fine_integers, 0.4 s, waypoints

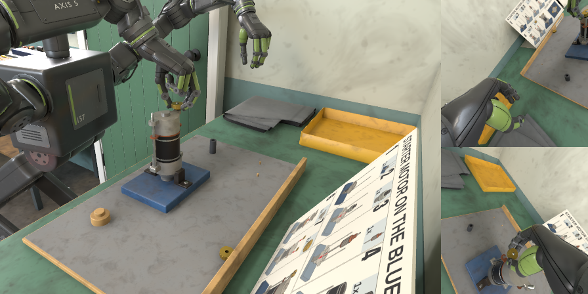R 431 -137 205, 0 0 -100, 97 22 0, 17, tips 15 32 124, 24 64 125, 6 65 125, -9 40 59, -21 39 53. L 529 211 239, 0 0 -100, -76 65 0, 33, tips 15 -23 125, 24 -70 125, 6 -71 125, -10 -40 66, -22 -39 59. Base. Camera 678 -728 427, -21 87 -46, 96 26 5
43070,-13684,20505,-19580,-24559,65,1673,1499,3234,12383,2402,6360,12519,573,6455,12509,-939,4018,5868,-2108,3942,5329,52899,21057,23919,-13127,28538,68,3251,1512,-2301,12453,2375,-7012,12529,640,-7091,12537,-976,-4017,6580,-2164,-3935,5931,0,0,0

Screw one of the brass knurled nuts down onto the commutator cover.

43280,-13565,20514,-27669,-14951,-11,203,1518,4028,12125,2286,5822,12390,574,5942,12295,-1040,4166,5636,-2102,4032,5197,52916,21070,23908,-13125,28532,76,3231,1522,-2308,12454,2363,-7041,12532,642,-7119,12566,-983,-4083,6495,-2121,-3939,5851,-1,-6,-2
